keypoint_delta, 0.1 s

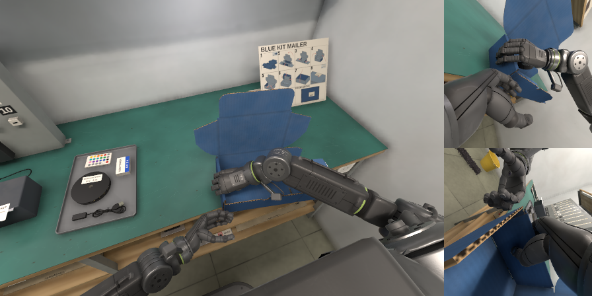R 5 557 301, -28 90 33, -91 -15 -38, 2, tips 14 38 101, 17 54 104, 3 53 104, -11 52 103, -23 53 91. L 20 535 180, 100 0 1, 1 -20 -98, 45, tips 13 -11 104, 18 -68 106, 3 -68 105, -11 -68 102, -23 -70 92. Base. Head -20 50. Camera 1399, 0 77 64, 100 0 0

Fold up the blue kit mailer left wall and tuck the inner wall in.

R502504500493499498501500501t505532475i500480492m500492497r501497499l500500500 L531501516501498497500500506t500501500i500499500m500500500r500500500l500499500 B500500500
